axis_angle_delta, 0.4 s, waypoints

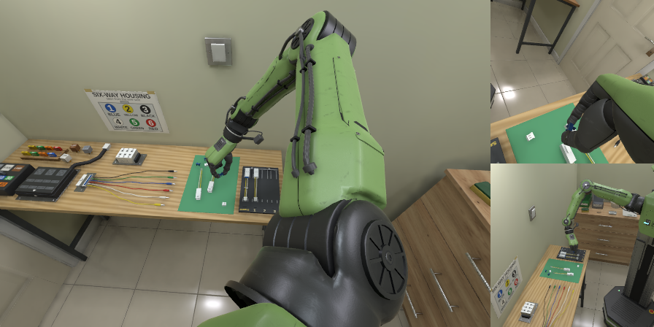R 422 -388 954, 0 0 -100, 41 91 0, 3, tips 15 35 124, 16 61 125, 7 45 64, -10 42 56. Head -55 48. Camera 95 -65 1508, 38 -55 -74, -82 -57 0

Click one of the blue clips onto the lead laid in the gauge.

position: 1.6 -3.7 -1.2; rotation: 0.05 -0.07 -1.00 26.9; gripper: 0.0; thumb: 0.1 1.0 -0.3; index: 0.1 -1.0 -0.3; middle: 0.0 0.0 0.0; ring: 0.0 0.0 0.0
